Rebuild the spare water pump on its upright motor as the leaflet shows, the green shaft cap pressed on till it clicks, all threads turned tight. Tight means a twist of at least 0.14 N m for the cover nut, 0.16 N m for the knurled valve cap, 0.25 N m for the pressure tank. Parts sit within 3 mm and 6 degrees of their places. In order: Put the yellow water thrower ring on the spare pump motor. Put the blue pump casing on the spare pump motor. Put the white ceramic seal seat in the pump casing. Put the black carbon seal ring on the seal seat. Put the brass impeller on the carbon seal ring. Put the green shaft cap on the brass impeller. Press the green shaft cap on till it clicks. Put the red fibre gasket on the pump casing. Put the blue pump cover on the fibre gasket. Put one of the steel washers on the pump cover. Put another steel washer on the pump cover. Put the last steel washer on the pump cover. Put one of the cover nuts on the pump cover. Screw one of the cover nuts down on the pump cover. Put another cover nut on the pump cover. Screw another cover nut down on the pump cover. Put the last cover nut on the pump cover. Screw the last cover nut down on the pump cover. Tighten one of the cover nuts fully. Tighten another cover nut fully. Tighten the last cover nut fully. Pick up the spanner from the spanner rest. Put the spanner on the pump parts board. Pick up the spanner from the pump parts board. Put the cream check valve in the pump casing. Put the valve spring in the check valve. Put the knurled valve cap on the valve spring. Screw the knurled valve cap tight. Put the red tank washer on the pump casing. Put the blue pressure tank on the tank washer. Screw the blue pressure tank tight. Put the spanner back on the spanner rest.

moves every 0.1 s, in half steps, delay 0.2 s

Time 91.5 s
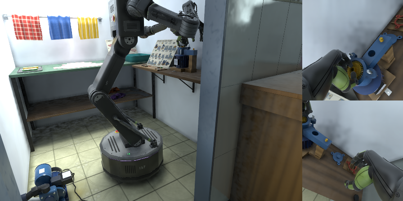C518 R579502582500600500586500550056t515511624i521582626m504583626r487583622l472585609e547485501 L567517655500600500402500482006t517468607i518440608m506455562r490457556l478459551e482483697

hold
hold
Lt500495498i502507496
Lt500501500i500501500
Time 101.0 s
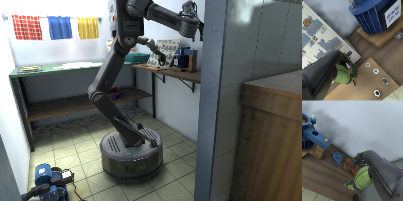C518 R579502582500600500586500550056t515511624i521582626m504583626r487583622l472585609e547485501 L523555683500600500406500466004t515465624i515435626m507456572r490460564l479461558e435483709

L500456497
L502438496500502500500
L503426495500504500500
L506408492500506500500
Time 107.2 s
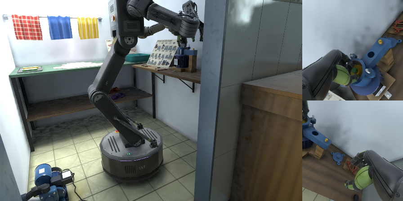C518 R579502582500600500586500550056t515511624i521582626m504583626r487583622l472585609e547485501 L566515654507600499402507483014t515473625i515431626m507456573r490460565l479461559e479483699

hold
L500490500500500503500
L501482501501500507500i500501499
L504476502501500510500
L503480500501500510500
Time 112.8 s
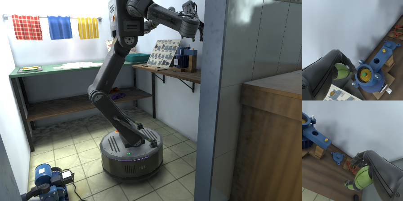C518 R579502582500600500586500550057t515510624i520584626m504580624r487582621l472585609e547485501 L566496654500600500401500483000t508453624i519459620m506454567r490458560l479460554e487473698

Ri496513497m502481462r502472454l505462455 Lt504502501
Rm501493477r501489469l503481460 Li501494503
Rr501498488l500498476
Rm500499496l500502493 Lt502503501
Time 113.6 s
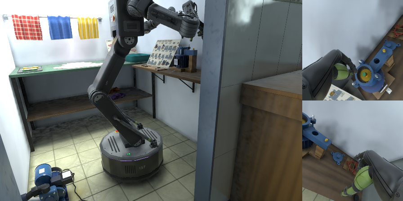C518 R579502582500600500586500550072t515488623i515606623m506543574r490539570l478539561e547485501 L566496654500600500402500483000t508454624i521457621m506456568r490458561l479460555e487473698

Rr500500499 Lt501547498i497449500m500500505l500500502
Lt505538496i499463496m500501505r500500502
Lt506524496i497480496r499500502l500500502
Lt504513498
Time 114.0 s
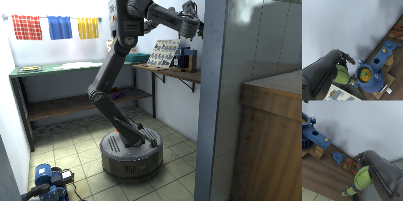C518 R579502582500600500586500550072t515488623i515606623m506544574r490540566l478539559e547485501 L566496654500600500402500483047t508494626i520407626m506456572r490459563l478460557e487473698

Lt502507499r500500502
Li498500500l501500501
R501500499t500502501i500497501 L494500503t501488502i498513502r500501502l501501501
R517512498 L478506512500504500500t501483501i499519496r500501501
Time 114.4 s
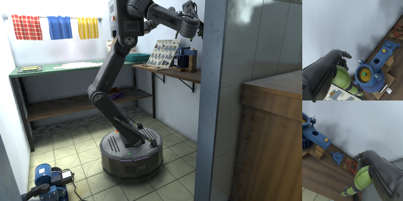C518 R579502582500600500586500550072t515488623i515606623m506544574r490540566l478540559e547485501 L566496654500600500402500483072t513512623i517394623m506457574r490459565l478460558e487473698

R536528498 L458514522500510500500t501484498i499517494
R557546497 L437526535500516500500t501489492i500515483
R575558497 L420540545500522500500t502488485i501512487
R592572495 L409558552500528500500t501490486i501511491
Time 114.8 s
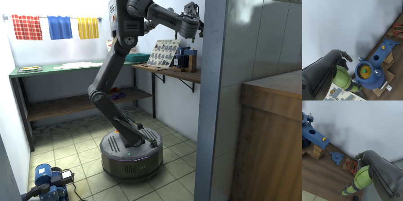C518 R585506582499600500586500550069t515490624i515603624m506544574r490540566l478540559e546487501 L561499657500600500401500488045t514495623i516414619m506457574r490460566l479461559e478475703

R602578494 L406574551500534500500t501488490i501510498
R608582495e509512535 L407586546499536501500t501489495i500506499
R608582492 L413594538499538501500t501491498i500505500
R605578492500500497500 L425604519500540500500t501498499
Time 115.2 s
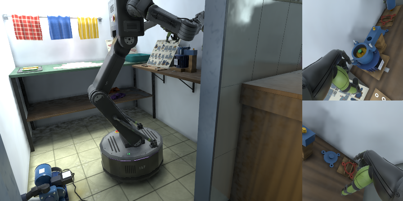C518 R605522581499600500586501550068t515490624i515603624m506544574r490540566l478539559e547490506 L542512668500600501400500510024t516482608i517429608m506457574r490460566l479461559e450476712

R591574494 L438612502500540500500i500502500
R565572495 L450612489500536500500t500501500
R538566498 L463604482500532500500t500501500e492518494
R516556499 L475590484500522500500t500497499i501504498m500500499r500500499l500500499
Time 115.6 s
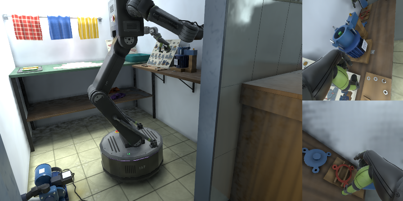C518 R626540579499600500586501550068t515490624i515603624m506544574r490540566l478540559e550492517 L527536671500600500407500538017t517477606i517432608m506457574r490460566l479461559e436476712

R503542500 L486574491500512500500t500498500i500501500m500499500r499500500l500500501
R499522499 L492558494t500496499i500504499m500500499r500500499l500500499
L497542497t500498501i499498501m500500501r500500501l500500501
L499522499
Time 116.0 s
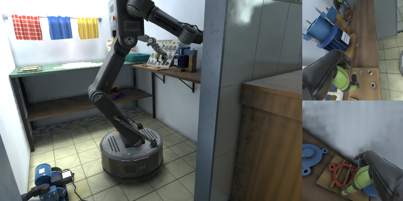C518 R630551579499600500586500550068t515490624i515603624m506544574r490540566l478540559e549494521 L522554669500600500414500550015t517475606i518434607m506457574r490460566l479461559e437481710

hold
Li500499500
hold
hold
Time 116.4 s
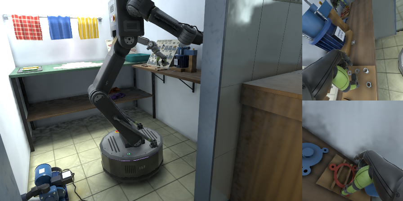C518 R630551579500600500587500550068t515490624i515603624m506544574r490540566l478540559e549494521 L522559669500600500413500550013t517473607i517433608m506457575r490460567l478461560e437482709

hold
hold
L500498497
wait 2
R499502499
R497516497
R496530496
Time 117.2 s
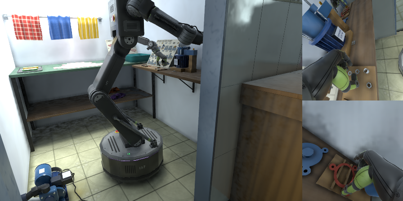C518 R630551579500600500587500550068t515490624i515603624m506544574r490540566l478540559e549494522 L522559668500600500413500550013t517473607i517433608m506457575r490460567l478461560e437482709

R496536496
R497534497
R497526500
R497518500
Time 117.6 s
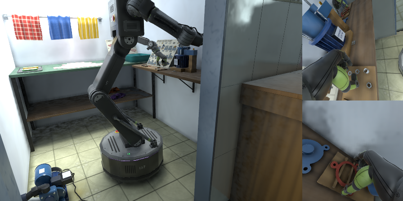C518 R629558578500600500587500550068t515490624i515603624m506544574r490540566l478540559e548496524 L522559668500600500413500550013t517473607i517433608m506457575r490460567l478461560e437482709

hold
hold
hold
Rt500507501i500492501
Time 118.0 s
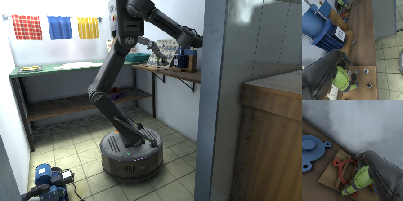C518 R629561579500600500587500550068t515490624i515603624m506544574r490540566l478540559e547497525 L522559668500600500413500550013t517473607i517433608m506457575r490460567l478461560e437482709

hold
Rt500506500i500493500
Rt500504500i500496500
Rt500501500i500498500
Rt500504501i500495501m500500497r500500498l501500498
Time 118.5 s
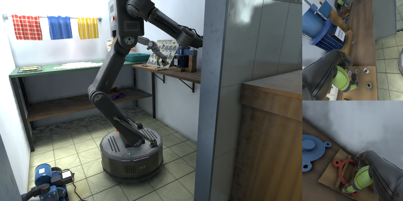C518 R629561579500600500587500550058t515497624i515595625m506544574r490540566l478540559e547497525 L522559668500600500413500550013t517473607i517433608m506457575r490460567l478461560e437482709

Rr500500497
Rt500507501i500494501m500500497l501500497
R499498499m500500497r500500497
Rm500500497r500500497l500500498
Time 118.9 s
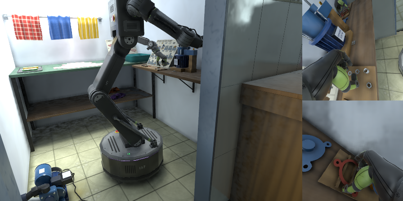C518 R629561579500600500587500550057t515497624i515594625m506544572r490540564l479540558e547497525 L522559668500600500413500550013t517473607i517433608m506457575r490460567l478461560e437482709

Rm500500497l500501498
Rr500501498
hold
hold
hold
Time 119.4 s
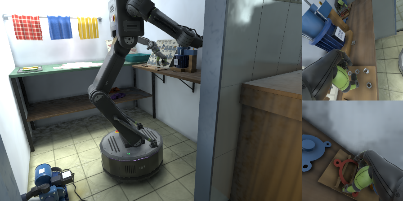C518 R629561579500600500587500550056t515498625i515594625m506544568r490541561l479541555e547497525 L522559668500600500413500550013t517473607i517433608m506457575r490460567l478461560e437482709

R497488500
R497476500
R499460499
R497446500
R491428505
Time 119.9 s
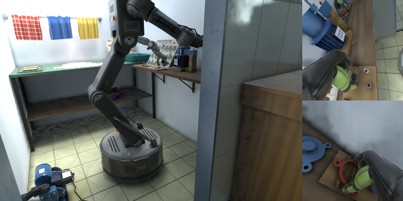C518 R629558579500600500586500550056t515498625i515594625m506544568r490541561l479541555e548496523 L522559668500600500413500550013t517473607i517433608m506457575r490460567l478461560e437482709

R485416511
R481406517e515470481
R478400520
R473398527
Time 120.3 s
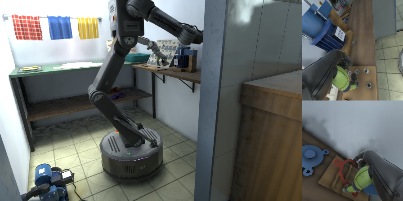C518 R627543581500600500587500550056t515498625i515594625m506544568r490541561l479541555e550492518 L522559668500600500413500550013t517473607i517433608m506457575r490460567l478461560e437482709

R466402533
R455410543
R449420551
R441432560
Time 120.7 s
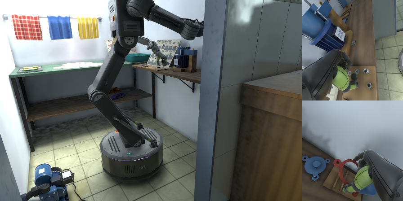C518 R621522587500600500587500550056t515498625i515594625m506544568r490541560l479541555e552486518 L522559668500600500413500550013t517473607i517433608m506457575r490460567l478461560e437482709

R435442566
R431450567
R431456567
R431462570
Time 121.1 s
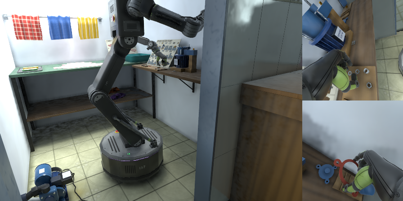C518 R609508601500600500587500550056t515498625i515594625m506544568r490541560l479541555e555484525 L522559668500600500413500550013t517473607i517433608m506457575r490460567l478461560e437483709

R434470570
R438480572e504490561
R442492570e501492561
R447496569
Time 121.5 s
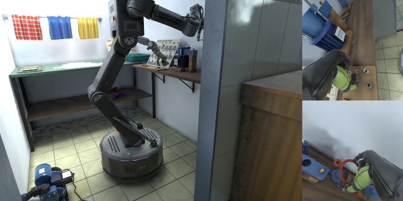C518 R595501616500600500587500550056t515498625i515594625m506544568r490541560l479541555e556483537 L522559668500600500413500550013t517473607i517433608m506457575r490460567l478461560e437482709

R447502569500500500500
R447502569
R447502569
R447502569
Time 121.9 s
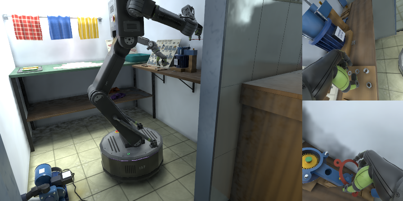C518 R583501632500600500587500550056t515498625i515594625m506544568r490541561l479541555e554482551 L522559669500600500413500550013t517473607i517433608m506457575r490460567l478461560e437483709

R447502569
R447502566
R453504561e483480553
R468516539e494478529
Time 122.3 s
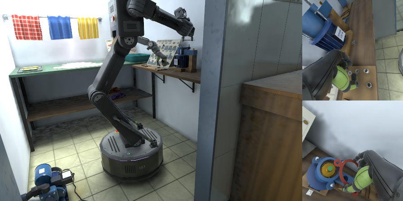C518 R572502648500600500587500550056t515498625i515594625m506544568r490541560l479541555e550482565 L522559669500600500413500550013t517473607i517433608m506457575r490460567l478461560e437483709

R485522516e502482509
R494518503e503494500
hold
hold
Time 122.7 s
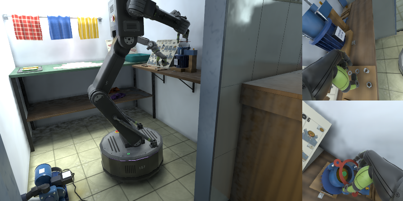C518 R566506655500600500586500550056t515498625i515594625m506544568r490541561l479541555e549478569 L522559669500600500413500550013t517473607i517433608m506457575r490460567l478461560e438483709

hold
R500502500496500496500
R501508501491502492500e498482515
R500512500491502492500e501478513
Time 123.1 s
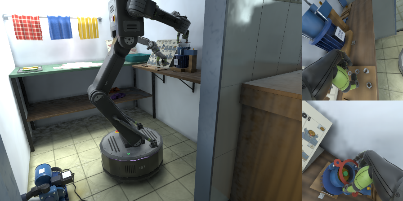C518 R566507655500600500587500550056t515498625i515594625m506544568r490541560l479541555e549478569 L522559668500600500413500550013t517473607i517433608m506457575r490460567l478461560e437483709

R500510500493502495500e499484511
Re500492506
R497500497
R499498496
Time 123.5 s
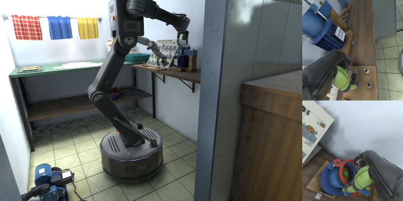C518 R567509656504600493587500549056t515498625i515594625m506544568r490541560l479541555e549475571 L522559669500600500413500550013t517473607i517433608m506457575r490460567l478461560e438483709

hold
hold
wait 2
R499498496
hold
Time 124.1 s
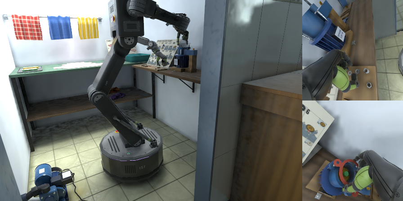C518 R567509656504600493587500549056t515498625i515594625m506544568r490541560l479541555e549475571 L522559669500600500413500550013t517473607i517433608m506457575r490460567l478461560e438483709

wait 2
R500502497
R502504496500498500500e503492497
R502504496e506484497
R501500499e504484502
R499500499e503488503
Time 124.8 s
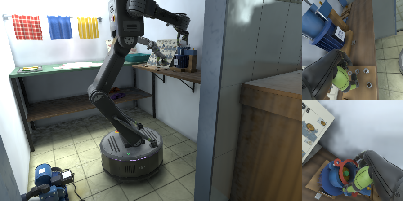C518 R567510656504600493587500550056t515498625i515594625m506544568r490541560l479541555e550473570 L522558669500600500413500550013t517473607i517433608m506457575r490460567l478461560e438482709

R496500498e503486503
R496500496e504486499
R496500496e503490500
R497500494e503492497
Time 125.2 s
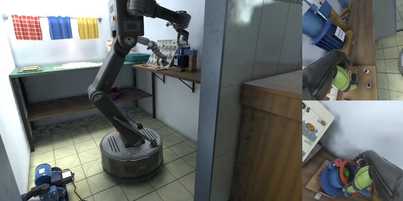C518 R567511656504600493587500550056t515498625i515594625m506544568r490541560l479541555e551470570 L522559669500600500413500550013t517473607i517433608m506457575r490460567l478461560e438483709

R499500493e501498499
R503500495
R503500497
hold
